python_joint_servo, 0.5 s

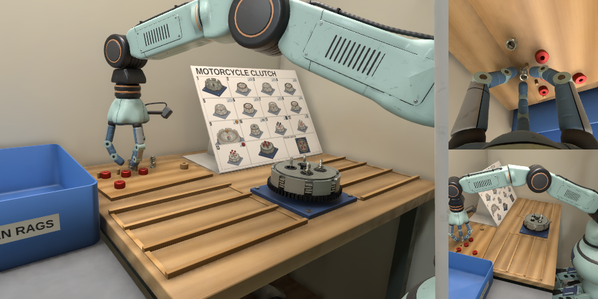R joints -29 51 44 -5 76 -105, 573 319 37, -1 0 -100, -70 71 1, 25, tips 0 -20 146, 18 10 146, -18 10 147. Torso joints 166. Base. Camera -197 486 258, 85 -47 -24, -48 -88 4
arm.servo_j([-0.500, 0.896, 0.762, -0.090, 1.319, -1.835])
arm.gripper.move(0.025)
arm.move_thumb(0.000, -0.020, 0.146)
arm.move_index(0.018, 0.010, 0.146)
arm.move_middle(-0.018, 0.010, 0.147)
torso.move(0.166)
base.move(0.000, 0.000, 0.000)

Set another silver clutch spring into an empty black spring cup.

arm.gripper.move(0.008)
arm.move_thumb(0.000, -0.011, 0.147)
arm.move_index(0.011, 0.006, 0.147)
arm.move_middle(-0.009, 0.005, 0.147)
